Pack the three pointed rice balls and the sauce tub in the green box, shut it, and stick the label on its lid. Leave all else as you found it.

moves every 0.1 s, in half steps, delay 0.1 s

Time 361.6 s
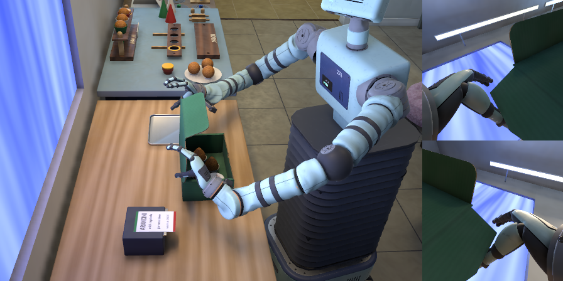C537 R471697570423517439486402489080t512489603i517587605m503590605e552719657 L480697483412518544516598492080t511510603i518412605m503411605e582676460

R547504500500504502500 L547502512500496500500
R541506499498512502500 L539506511500488500500t503500500
R533506496498520500500t503501500 L532506512500482500500
R528506489500526498500t504501501 L526506515500476500500t505500501
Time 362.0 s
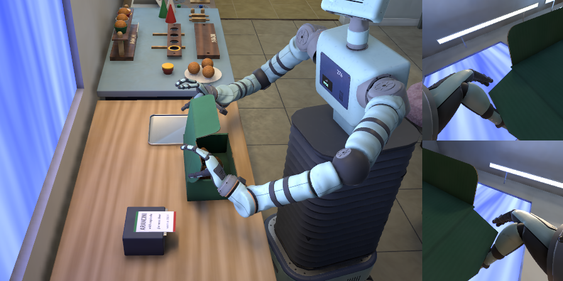C537 R480698570419517444486401490080t510489603i517587605m503590605e560724657 L489698485410519539517598492080t510510603i518412605m503411605e590673454

R523504484501528496500 L519504520500474498500
R520502479501528494500t505500500 L514502525501474494500t506500501
R516500478501526492500t505500500 L511500528499474494500e504504499
R509498485501516494500t504500500 L507498519499484496500
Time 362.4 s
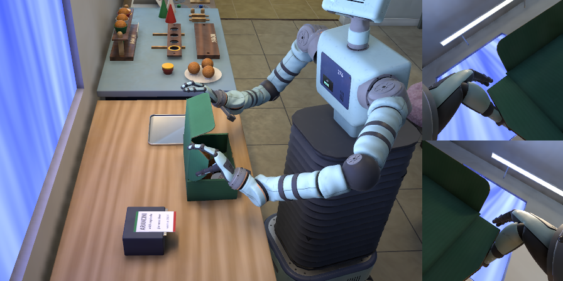C537 R484699567410521461481402492080t513490603i517587605m503590605e567732647 L493699488405522521521598496080t513510603i518412605m503411605e596675451

R503498494 L500496510500494498500
L499496504
R500498500500502502500
hold
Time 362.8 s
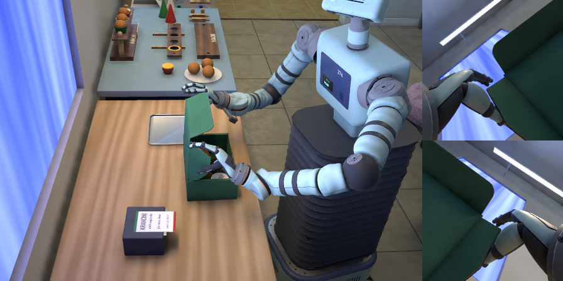C537 R485700566409523465479403492080t514490603i517587605m503590605e569734643 L494700489404523516523597496080t514510603i518412605m503411605e596675451

Rt501501499
Lt501501500
Rt501501499
Rt500501500 Lt500500499
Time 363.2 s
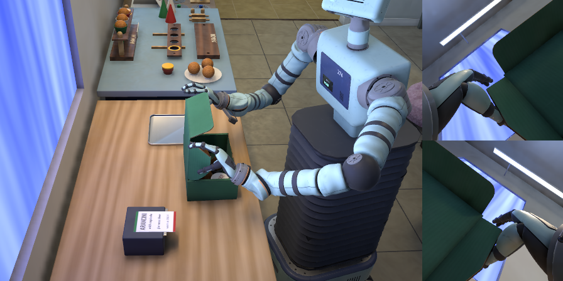C537 R485700566409522465479402492080t515491603i517587605m503590605e569734642 L493700489404523516523597496080t514511603i518412605m503411605e596675451

Rt501501500
Rt499502500
Rt502502500 Lt501498501
R517498495493500493500t500501500 L514496513507500495500
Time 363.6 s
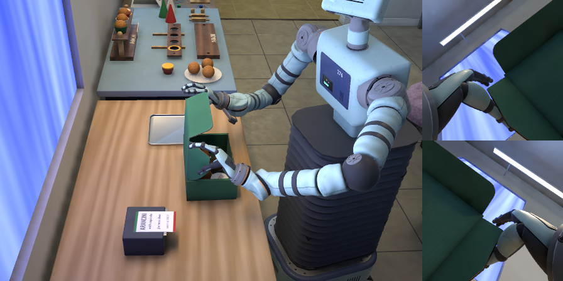C537 R485700566409522466479402492080t514493603i517587605m503590605e569734642 L493700489404523516523597496080t513512602i518412605m503411605e596675451

R537498484483498483500t502500500 L532496526519500487500
R536494480479492478500t499500500 L532496528523506484500t500499501
R520492481481486480500t502500500 L516494523523514484500
R507496483487478483500t501501500 L504496521517522485500
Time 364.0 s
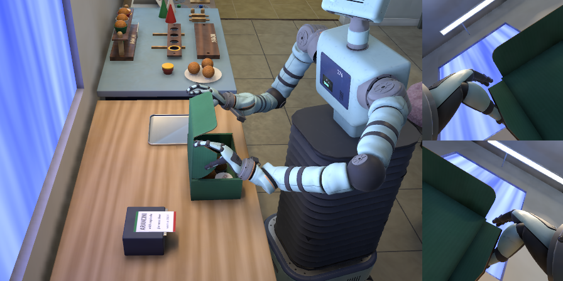C537 R491700562414529459467406502080t513493602i517587605m503590605e573736639 L498700494407529523532594508080t512510603i518412605m503411605e598673449

R505498485495472485500t505501500 L502498523508530487500
R511502484499468492500t505501500e466478543 L506502521501532492500t503500500
R519506485502468500500t502501500e472478546 L515506521496532499500
R526512488509472508500t504500500e487484540 L523512518489528506500t505500500
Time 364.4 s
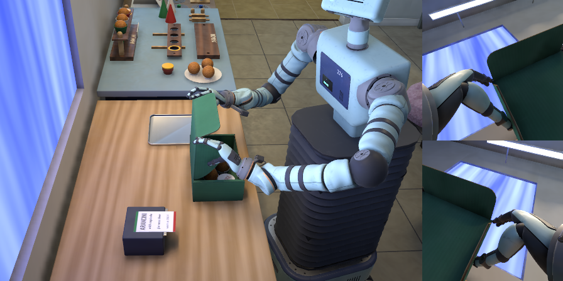C537 R493701558427534440460409497080t512494602i517587605m503590605e569734644 L499700499417535544541591505080t510510603i518411604m503411605e599670448

R532518491514476515500i501501500e498490532 L529520519484524509500
R530526491516480515500t506499500 L527528519482520511500t506500500
R524532488516484515500t504500500i505498501 L523534520480516511500t505501500i503507503
R519536485516488511500t505500500i508495503 L514538523481512507500t505501500i507511505
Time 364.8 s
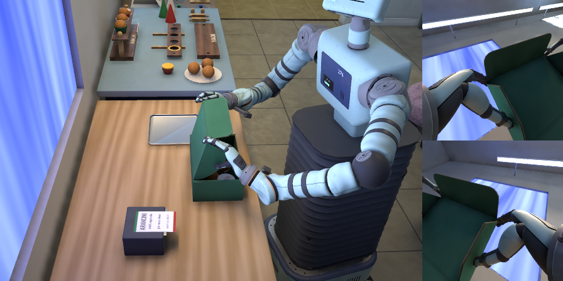C537 R499705557434533432471406483080t513494602i511594601m502590605e569731652 L506704501422533553532594489080t513509603i511402599m502409605e600670448

R513538482517492507500t503500500i510492504 L508542524481510503500i510515507m502502500
R507538481516492503500i512488506 L502544525482508499500t503501500i511519510m503504501
R500538480516494499500t501500500i514486507 L494542523481506493500i513522510
R494526489516498499500t499501500i509489504 L492526511483504493500t501499500i508519507m503502501
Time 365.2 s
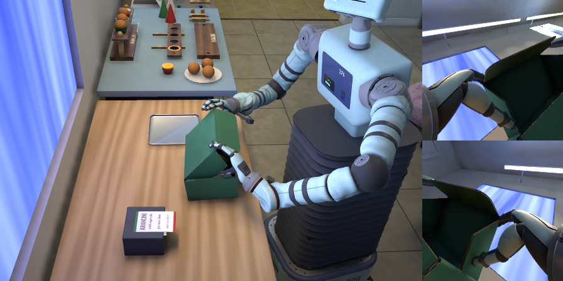C537 R503712555437535431476406475080t515493602i517590604m502590605e574734652 L509711503424534555528594480080t515512603i518407602m503410605e599674449

R501512504512498500500t502501501i501498501 L500514502487504496500i502515504m501500500
R505502509i497503499 L508510501i501511503m500499500
R503498505t501502501i496505499 L512508502t500498501i499504501
R502498500t503503501i497503499 L508508499i499499500
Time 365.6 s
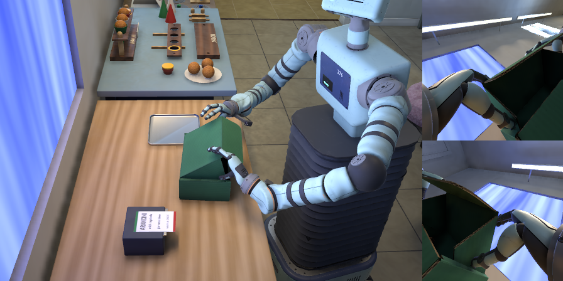C537 R502715556437540433476408468080t515491602i520587605m503590605e570731656 L509715503426540554530591473080t514511603i522422608m504411605e599674449

Rt501503500 Lt500499500i498497499
Rt502503500 Li498496499
Li499495499
Lt500502499i498494498
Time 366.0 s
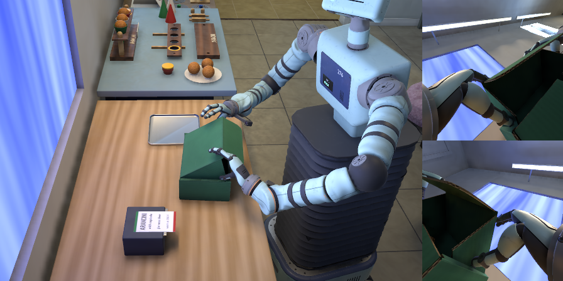C537 R502715556437540433476408468080t515492602i518589604m503590605e570730656 L510716503426541554530591472080t514508604i520418607m504410605e599674449

Li498495498
Rt498502500 Lt499503499i498496499
R502498500500500500500t502501501 Li498497499
Rt502500500
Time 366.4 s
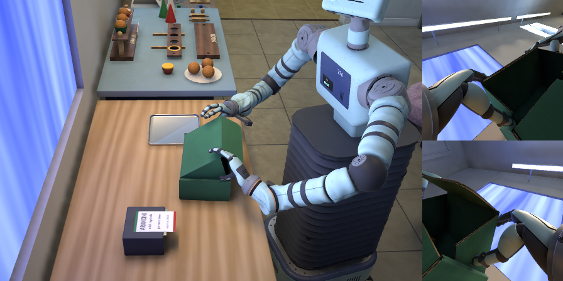C537 R502715555438540433476408468080t514493602i518589604m503590605e570730656 L510716503426541554530591472080t514507604i518411604m504410605e599674449

Rt502500500 Lt499503499i499499500
Rt500501500
Rt502500500 Lt499502499
Lt500501499i501501500
Lt500500499
Rt501500500
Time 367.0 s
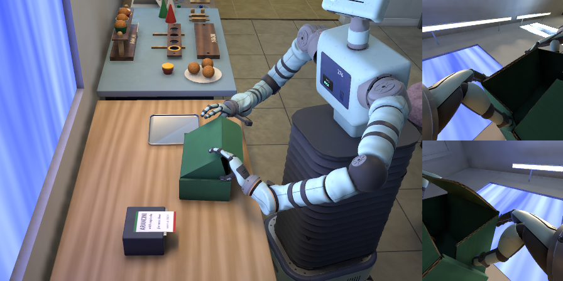C537 R502715556438540433476409467080t515493602i518589604m503590605e570730656 L510716503426541554530591472080t513507603i517410604m504410605e599674449

Rt500501500 Lt500499500
Rt499501500 Lt501498501
Rt502501500
R500496500
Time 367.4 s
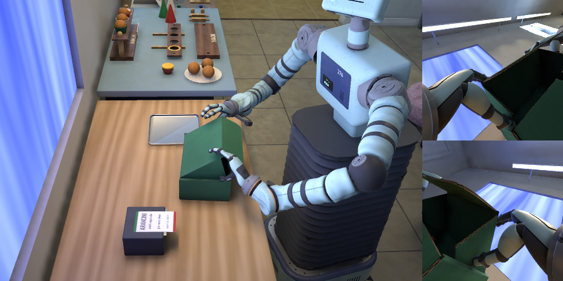C537 R502715555438540433476409467080t514493602i518589604m503590605e570730656 L510716503426541554530591472080t513507603i518412605m504410605e599674449

Rt502501501 Li500498499
Rt501501500 Lt501499500
Rt499502500
Rt503501500 Li500497499
Rt502501500
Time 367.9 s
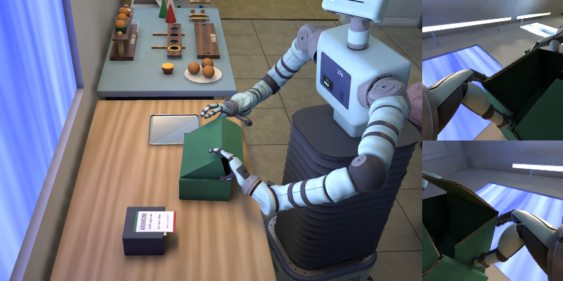C537 R502715555438540433476409467080t514492602i518589604m503590605e569730656 L510716503426541553530591472080t513507603i518412605m504410605e599674449

Rt502501501
Rt501501501
Rt499502501
Rt500501500 Li500501500
Rt503501500
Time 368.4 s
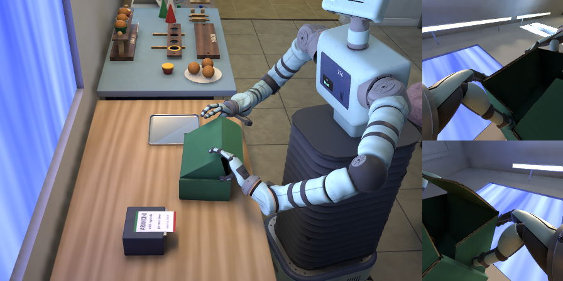C537 R502715555438540433476409467080t514493603i518589604m503590605e569730657 L510716503426541553530591472080t513506603i518409603m504410605e599674449

Rt503501500 Li500501500
Rt502501500 Lt501500500
Rt501501500 Li500501501
Rt498501500
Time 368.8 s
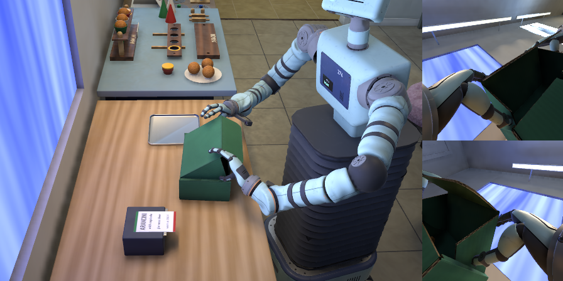C537 R502715555438540433476409467080t515493602i518589604m503590605e569730657 L510716503426541553530591472080t513506603i518410604m504410605e599674449

Rt502500500
hold
hold
Rt501501500
Lt502499500i500502501
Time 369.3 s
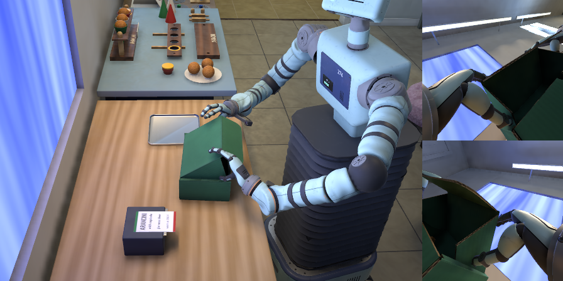C537 R502715556438540433476409467080t515493602i518589604m503590605e569730657 L510716503426541553530591472080t513506603i518410604m504410605e599674449

Rt499501500
Rt502500500 Li499503501
hold
Rt502500501
Rt501501500
Rt499501500
Rt503501500
Rt502501500
Li500502501
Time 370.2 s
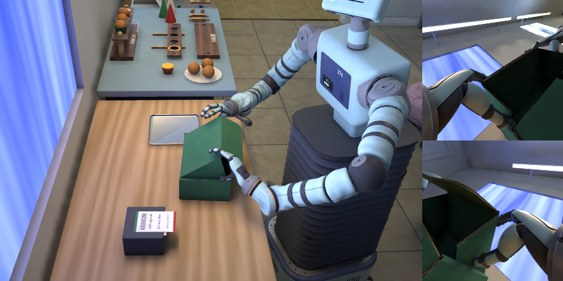C537 R502715555438540433476409467080t514493602i518589604m503590605e569730656 L510716503426541553530591472080t514506603i517411604m504410605e599674449

Rt501501500 Lt502500500
Rt499501500
Rt503501501
Rt503501501
Rt503501501
Rt501501500
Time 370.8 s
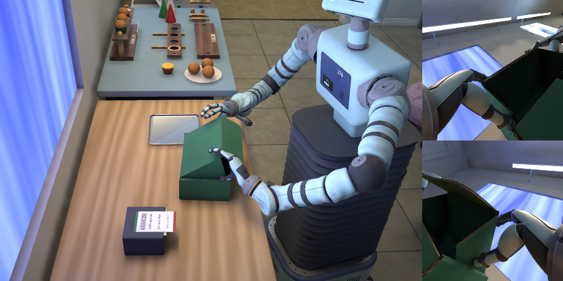C537 R502715555438540433476409467080t515492602i518589604m503590605e569730656 L510716503426541553530591472080t514506603i518411604m504410605e599674449

Rt498501500
Rt502501500 Li500501500
hold
Rt503501500
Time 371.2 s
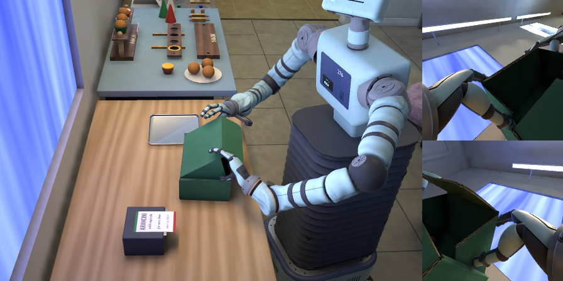C537 R502715555438540433476409467080t514492602i518589604m503590605e569730656 L510716503426540553530591472080t514506603i518412605m504410605e599674449

Rt502501500
Rt501502500 Li500499500
Rt499502500
Rt502502501 Lt501499500i500498499
Rt502501500
Li500499500
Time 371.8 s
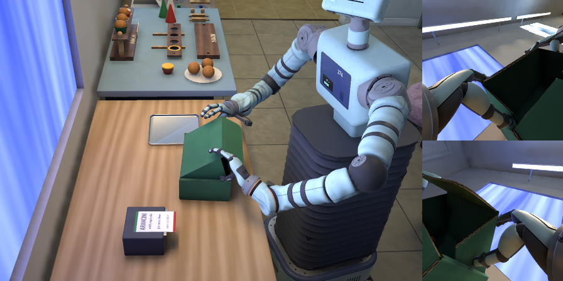C537 R502715555438540433476409467080t514492602i518589604m503590605e569730656 L510716503426541553530591472080t514506603i518412604m504410605e599674449

Rt501502500
Rt499502501
Rt503501501
Rt503501501
hold
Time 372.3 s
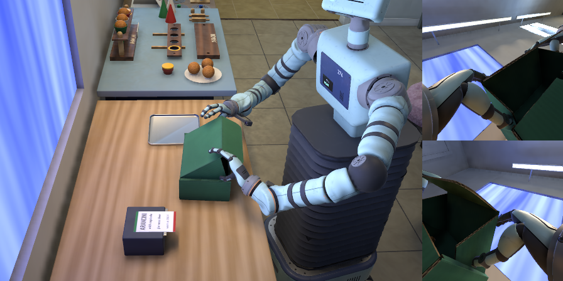C537 R502715555438540433476409467080t514492602i518589604m503590605e569730656 L510716503426541553530591472080t514506602i518410604m504410605e599674449

Rt500501500
Rt498501500
R504494503t499507503i500496501m500496500 L500492502
R509488516t499512502i500491501m500490500 L496482501500504500500i499501500e489484502
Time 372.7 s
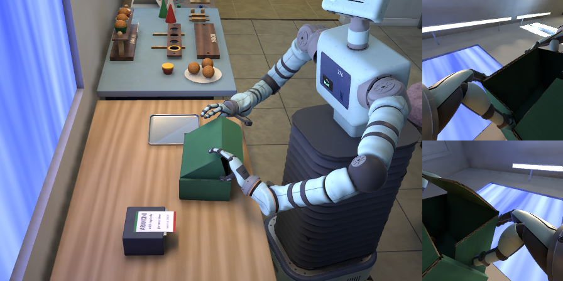C537 R502715555438540433476409467080t514493603i518589604m503590605e569730657 L510716503426541553530591472080t514506602i518410604m504410605e599674449

R517478529500502500500t500512502i500488501m500488500 L488476500500508500500
R528462537500510498500t500508500i500489500m500488500 L474486496500516500500
R538452535499520496500t500502500i500497500m500498500 L470500495500518500500
R540454517499530494500t500498499m500499500 L484512497500510500500
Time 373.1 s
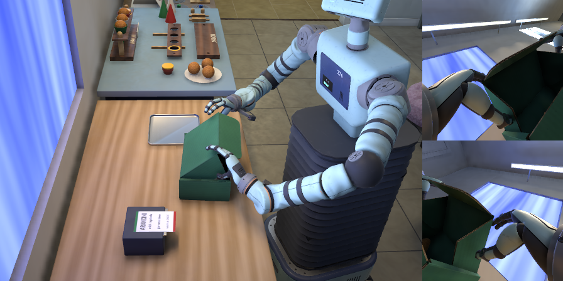C537 R506710561436541435474409468060t513505605i518577606m503578605e569727664 L506713502430541559528591470080t514506602i517411604m504410605e596671450

R536456500501536494500t500500499i500500499m500499500e503522458 L498516500t500500501
R536458492501536492500t501517499i500488500m500493500 L502510502500500500500
R534458490501536492500t500501500i500498500m500497500 Li501501500
R535458486501538492500i500499500m500498500 L502500502i501502500
